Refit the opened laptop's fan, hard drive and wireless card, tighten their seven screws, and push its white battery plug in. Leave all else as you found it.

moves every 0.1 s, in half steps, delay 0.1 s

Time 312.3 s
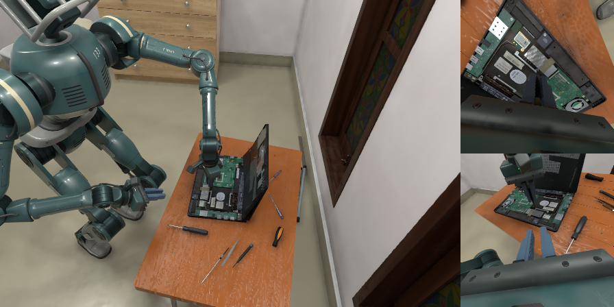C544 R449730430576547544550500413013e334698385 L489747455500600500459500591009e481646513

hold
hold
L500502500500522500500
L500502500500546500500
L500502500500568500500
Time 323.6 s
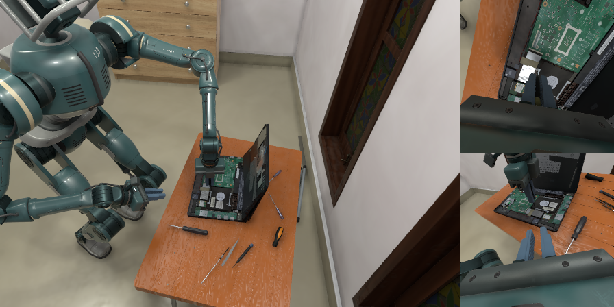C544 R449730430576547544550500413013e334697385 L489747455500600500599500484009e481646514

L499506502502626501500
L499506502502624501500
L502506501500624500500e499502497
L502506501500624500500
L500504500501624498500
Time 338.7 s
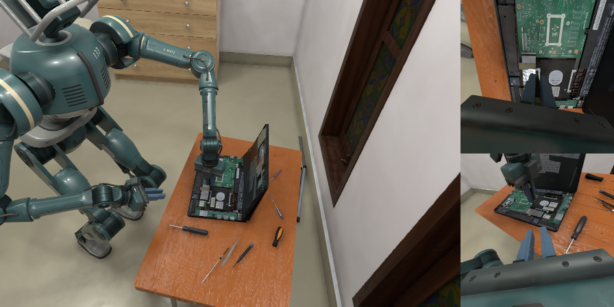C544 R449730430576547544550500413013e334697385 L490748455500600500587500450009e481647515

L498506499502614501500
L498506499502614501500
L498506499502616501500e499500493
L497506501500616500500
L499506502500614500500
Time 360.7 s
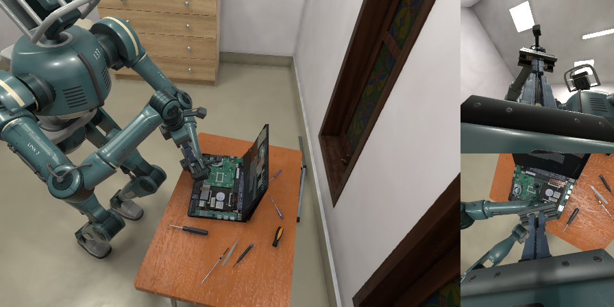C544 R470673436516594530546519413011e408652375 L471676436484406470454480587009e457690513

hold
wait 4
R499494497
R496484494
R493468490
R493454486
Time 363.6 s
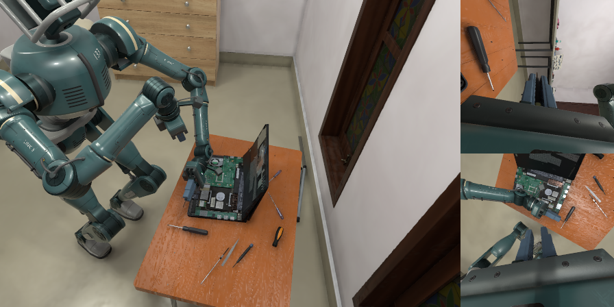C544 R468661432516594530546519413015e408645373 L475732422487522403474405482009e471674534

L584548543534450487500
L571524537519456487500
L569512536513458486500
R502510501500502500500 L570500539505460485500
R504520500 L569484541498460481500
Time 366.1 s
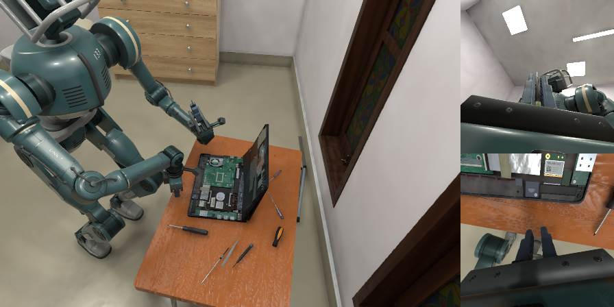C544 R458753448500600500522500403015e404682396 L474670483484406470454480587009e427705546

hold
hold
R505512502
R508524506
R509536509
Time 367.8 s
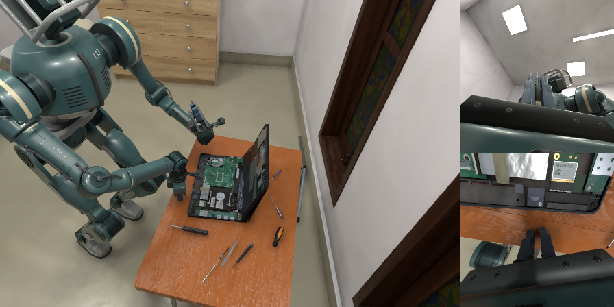C544 R460762449500600499522499403011e405684403 L474670483484406470454480587009e427705546

R500504500500500500497
hold
R498504504502500501497
hold
hold
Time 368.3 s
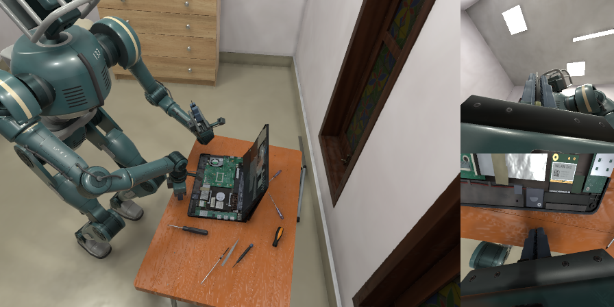C544 R460762449500600500522500402003e405684403 L474670483484406470454480587009e427705546

R499504502500498500507
hold
hold
hold
hold
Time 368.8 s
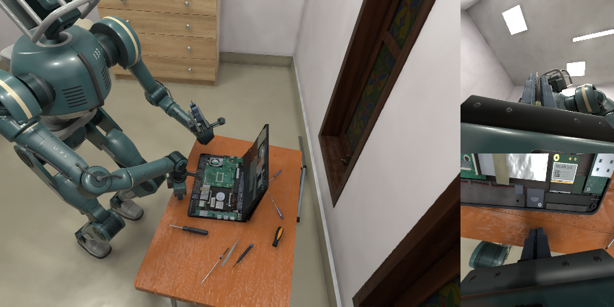C544 R460762449500600499523500403003e405684403 L474670483484406470454480587009e427705546

R499498502
R499490502
R500472500
R501450498
R506426492503500499500
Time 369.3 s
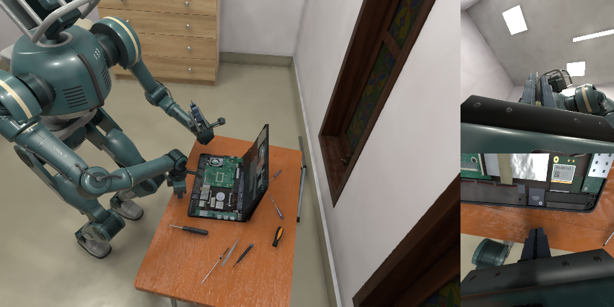C544 R460756449500600500523500403003e406682400 L474670483484406470454480587009e427705546

R515408482
R524394471505498498500
R532386464509496495500
R534382459511496494500
R533378458511494494500e502454457
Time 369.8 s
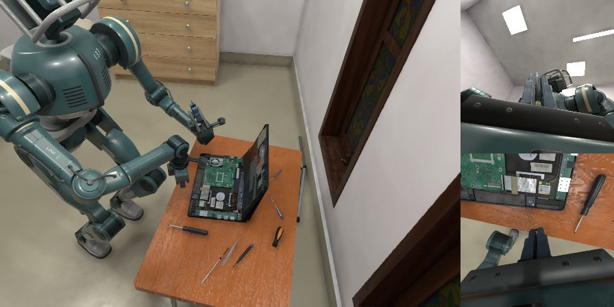C544 R466729442503600506525505403003e407671388 L474670483484406470454480587009e427705546

R527372460511492494500e501452459
R520372465512492492500e500452461
R513368471512492492500e500448462
R505368474512490492500e499450469 L499500497
R499366478513490491500 L499502482497500501500
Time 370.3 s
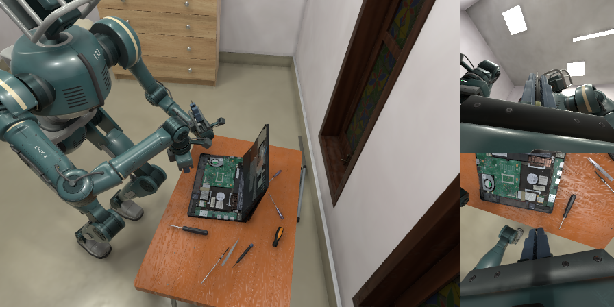C544 R471694433509598517533514407003e407658378 L474670483484406470454480587009e427705546

R492368483511488490500 L500506462497500503500
R485372489511488490500 L500510432496500505500
R481380493511488490500e496444476 L500514403495502506500
R483412499508490493500e491448476 L498514380
R489448504505492494500e495466487 L493514371
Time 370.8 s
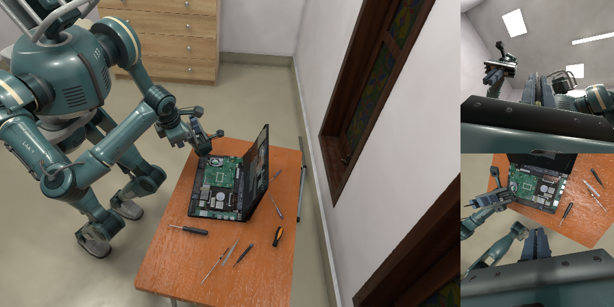C544 R467663430516595528544519412003e406644371 L474673463487404474456482588009e430707528

R496490509 L489514374503500499500
R501518512503498499500 L489512385506498496500
R504526511 L491508414507498494500
R505520509 L495506445507498494500
R503512503 L497504472
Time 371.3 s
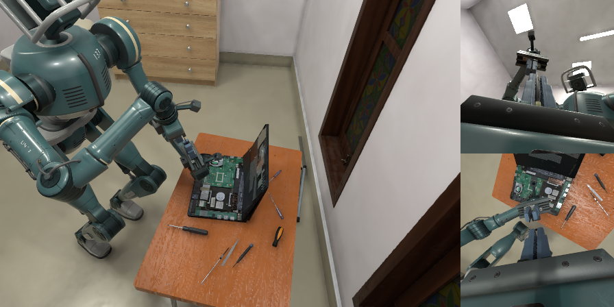C544 R467665432516594530546520413003e406645371 L471676437484406471454481587009e434703508

hold
hold
hold
R501502503 L500500500495478491500
R501504503 L500500500491456485500
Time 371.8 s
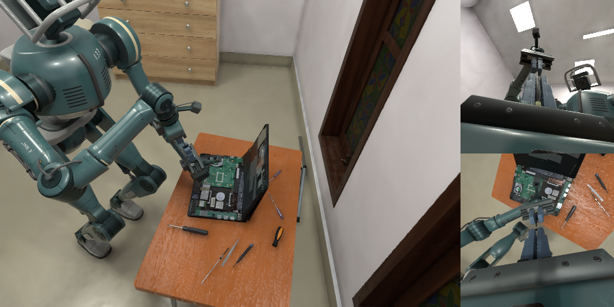C544 R467666433516594530546520413003e406646371 L471676436483406470449482584009e435703507

R501506503 L500500500490446482500
R501508503 L500500500490448484500
R503506503 L502500501493468490500
R501504503 L500500500497488497500
hold
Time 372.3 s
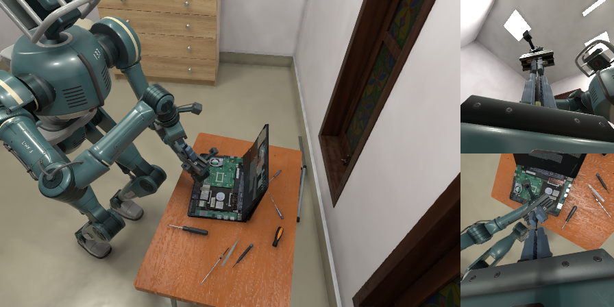C544 R468667433516594530546520413003e406646372 L471676436484406470422494562009e432703505

hold
L500500500
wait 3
R502502501
hold
R502502501
hold
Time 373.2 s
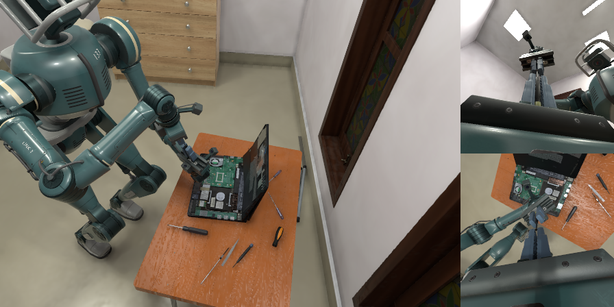C544 R468667433516594530546520413003e406647372 L471676436484406470422494562009e432703505

R500502500
hold
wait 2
R500500500500500500510
hold
hold
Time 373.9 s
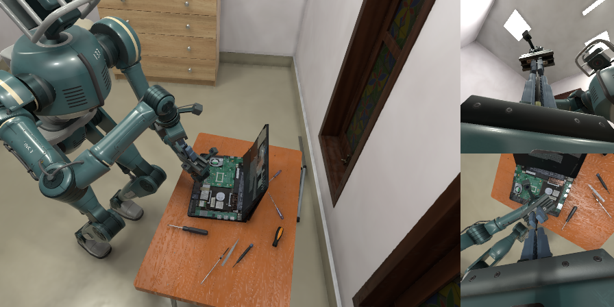C544 R468668433516594530546520413012e406647372 L471676436484406470422494562009e432703505

hold
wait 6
L501506503
L503512503502502501500
L512516499505508504500
L520512489508518512500
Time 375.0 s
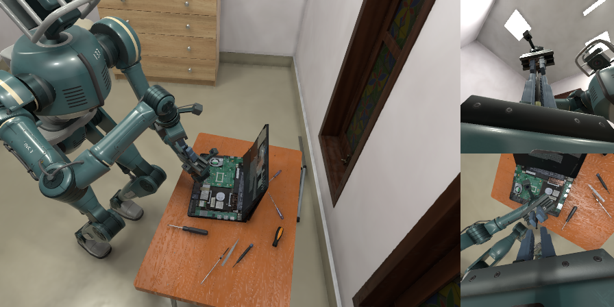C544 R468668433516594530546520413013e406647372 L472678436484406469424492564009e433703505

L531498470514536526500
L543482449522552539500
L551472431529566551500
L555468422533576561500
L551470418533578568500
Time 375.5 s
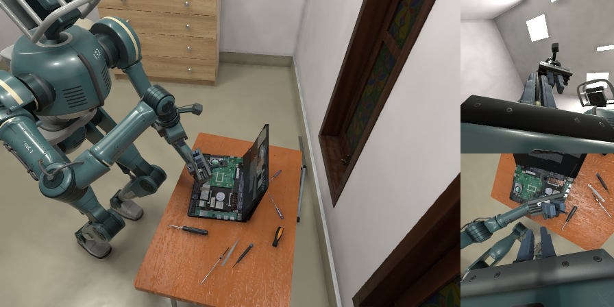C544 R468668433516594530546520413013e406647372 L483674422499411455473456586009e438700503

R500498500 L544478419531576571500e530488512
R497488497 L538488421531572576500
R496478494503498499500 L532500425532568579500
R491472491506494496500 L525510426531564582500
R486478492513486495500 L520522432531558587500
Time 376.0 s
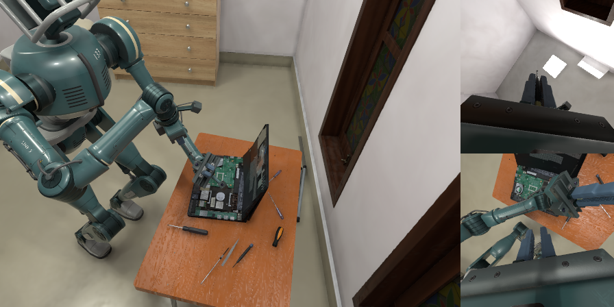C544 R467664432517593532548521415013e405646371 L493671402516433428560449561009e446697505

R480504500530472487500 L513532438532552589500
R475536511547460480500 L511542443535546593500
R470570517561458467500 L505554452535538597500
R469590519568464456500 L501562463535530597500
R472598509565484449500 L498570475535520595500
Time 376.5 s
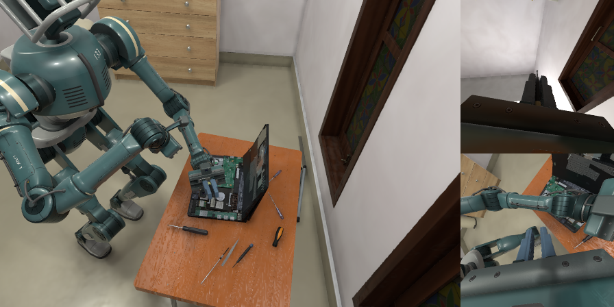C544 R460675435519566573577536448013e387669366 L494683388523475406597509521009e456690510

R475600497557506447500e350618519 L499574484536512594500
R476606480540528450500 L495582498538504594500
R480614467522546457500 L495586511541494593500
R476626456500556471500 L492592527545482593500
R471628447482560487500 L492594541547474590500
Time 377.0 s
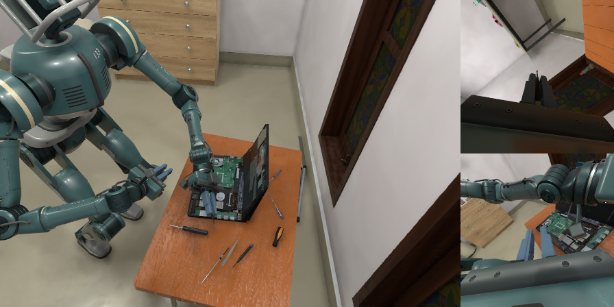C544 R455703429559527576574520436013e348692374 L493705388521530407559572536009e463684512

R467616447471554500500 L493590554547466585500e487514499
R465598456468544507500e432498515 L495582564547460574500e495506498
R470578464470532508500e447512533 L495576577548450568500e495506496
R478556472476522509500 L493574592551442565500e495504496
R485536480485514509500 L495566608557434559500e500500496
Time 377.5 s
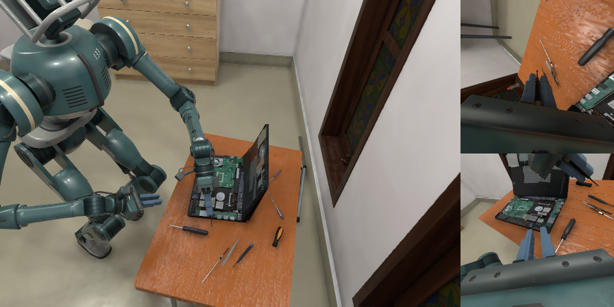C544 R447727418579544542545502411013e329693380 L491726406515577438485563576009e460686512

L494558618560426552500e502498496
R499504497497502501500 L495548621558424542500e502498496
L496540619555426534500e500498496
L495538603547438526500e498500495
L495538573534458518500
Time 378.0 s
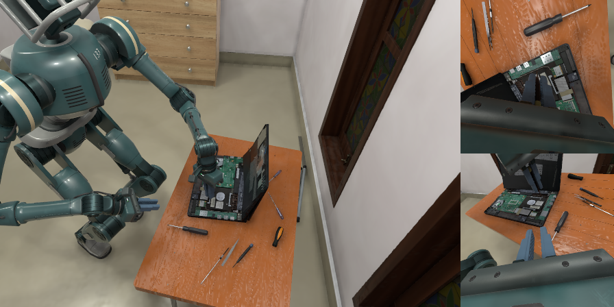C544 R446729417580547538542500409013e328694382 L490738436504599490423510563009e460686512

L498536543522476510500
L500528520
L500516504
L501506498500500500500
L501502498
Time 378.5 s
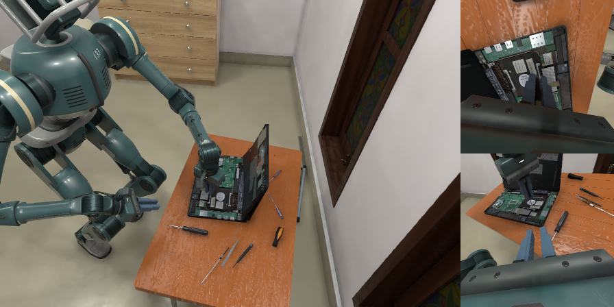C544 R446729417580547538543500409013e328695382 L489744442500600500416500555009e459687511

hold
hold
Le511492505
Le525476512
Le536462512
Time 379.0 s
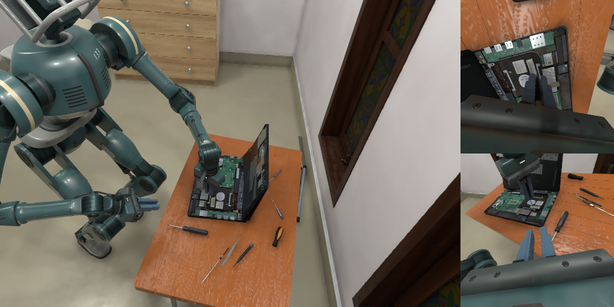C544 R446729417580547538543500409013e328695382 L489744442500600500416500555009e462685511

Le537458510
L500500500e534456507
Le533454504
Le530452501
Le528452497
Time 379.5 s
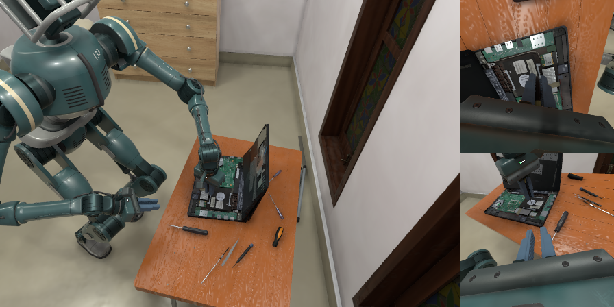C544 R446729417580547538543500409013e328695382 L489744441500600500416500555009e471673513

Le527450495
Le524450491
Le520450489
Le517448486
Le515448482
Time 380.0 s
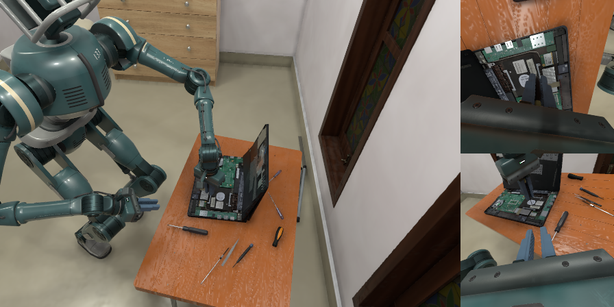C544 R446729417580547538543500409013e328695382 L489744441500600500416500555009e477660510

Le511450481
Le507452479
L500500500e505460480
Le502478486
hold
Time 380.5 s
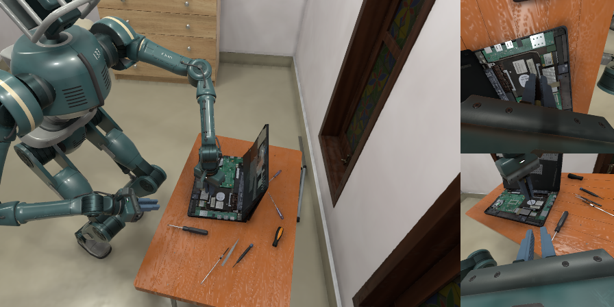C544 R446729417580547538543500409013e328695382 L489744441500600500416500555009e478650505

hold
L496504498500476500500
L494508495498452499500
L493510492498440499500
L494508493500444500500
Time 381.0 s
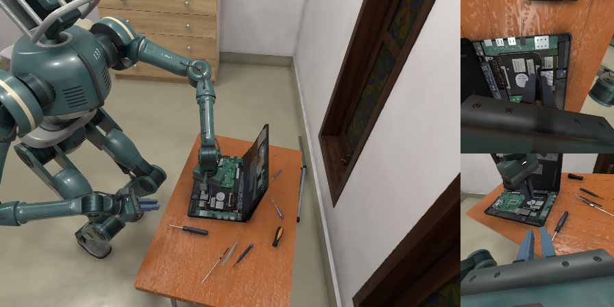C544 R446729417580547538543500409013e328695382 L488746441501600500404501529009e478651504

L495506496500464500500e497500492
hold
hold
hold
L500506500
L499512502
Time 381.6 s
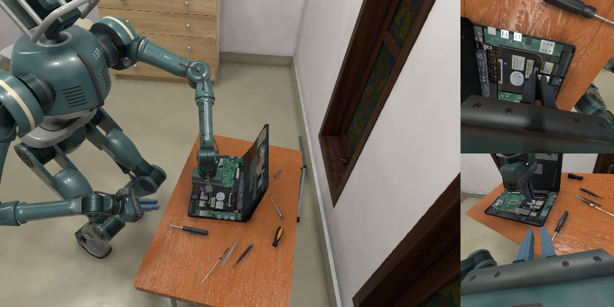C544 R446729417580547538543500409013e328694382 L488746440501600500401501514009e477651503

L499512502
hold
hold
L500500500
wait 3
L500502500
hold
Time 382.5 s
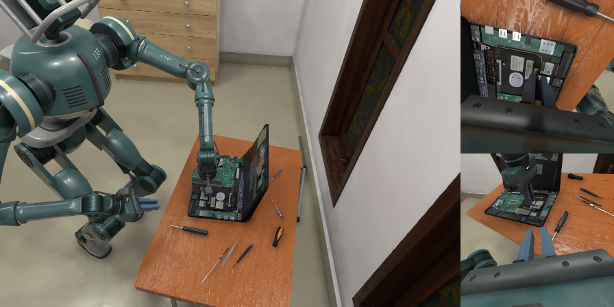C544 R446729417580547538543500409013e328694382 L488748440501600500401501514009e477653503

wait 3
R500502500
R500504500 L500504500
R500506500e501506498 L500506500e500506500
Re501506498
hold
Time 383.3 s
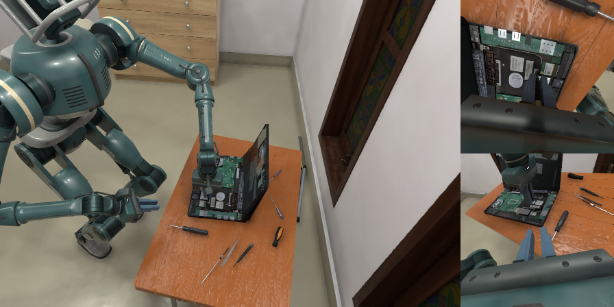C544 R446730417580547538543500409013e328695382 L488749440501600500401501514009e477653503

R500498500
L500502500
hold
L500502500500502500500
L500502500500512500500
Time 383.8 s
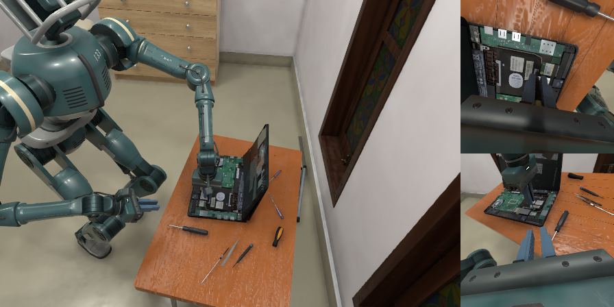C544 R446730417580547538543500409013e328695382 L488749440501600500401501514009e477653503

L500502500500522500500
L500502500500528500500
L500502500500534500500
L500502500502540501500
L500500500502546501500
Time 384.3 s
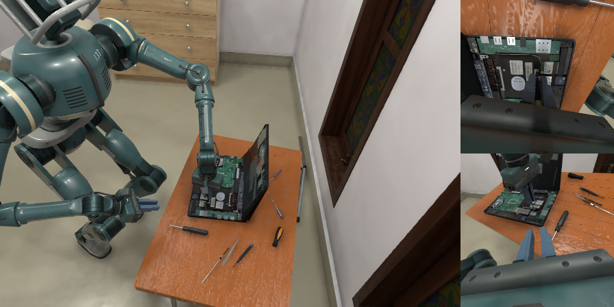C544 R446730417580547538543500409013e328695382 L488749440501600500407501537009e477654503

L500500500500552500500e501496498
L500500500500556500500
L500500500500558500500
L500500500502556501500
L500500500502550501500
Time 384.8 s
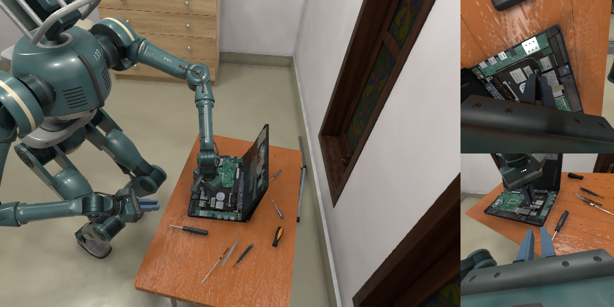C544 R446730417580547538543500409013e328695382 L488749440500600500435501576009e477654503

L500500500500540500500
L500502500500524500500
hold
hold
L500500500500502500500
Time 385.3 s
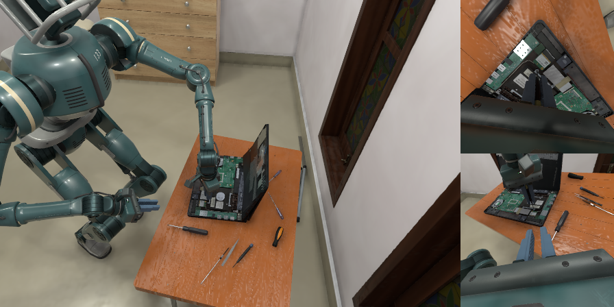C544 R446730417580547538543500409013e328695382 L488749440500600500455500589009e477654503

L500500500500522500500e501494494
L500502500500546500500
L501502498500568500500
L503502499500582500500
L503502499502598501500e499500497
